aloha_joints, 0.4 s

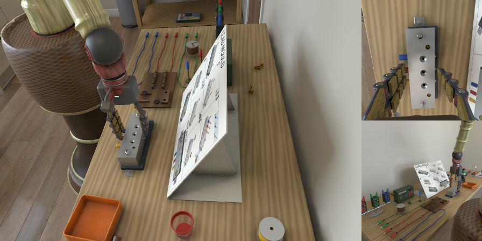R joints 43 26 32 85 0 37 -139, 467 -402 72, 0 0 -100, 99 11 0, 64. Torso joints 294. Camera 788 -915 672, -22 67 -71, 97 21 -10
[0.745, 0.447, 0.565, 1.490, -0.002, 0.637, -2.425, 0.49, 0.294]

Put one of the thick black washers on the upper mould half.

[0.686, 0.316, 0.585, 1.614, 0.008, 0.632, -2.104, 0.21, 0.294]
